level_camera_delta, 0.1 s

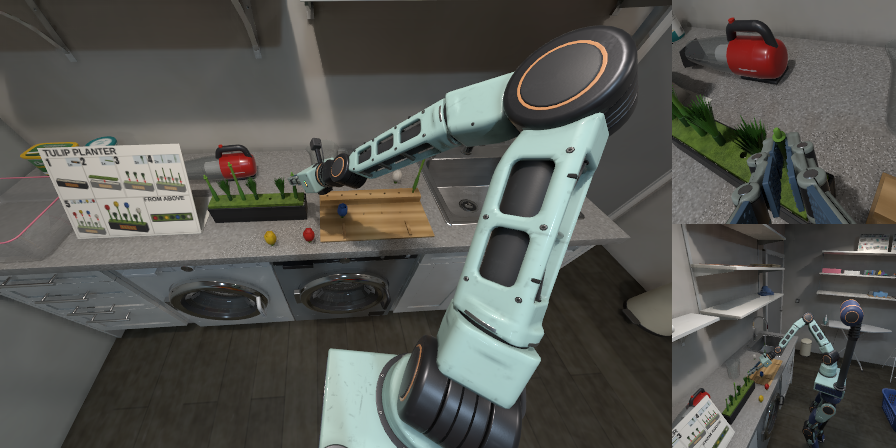R -133 480 592, -58 56 59, 71 0 70, 7. Base. Camera 652, 0 77 64, 100 0 0

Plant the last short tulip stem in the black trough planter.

R500501500500500500515 B500500500
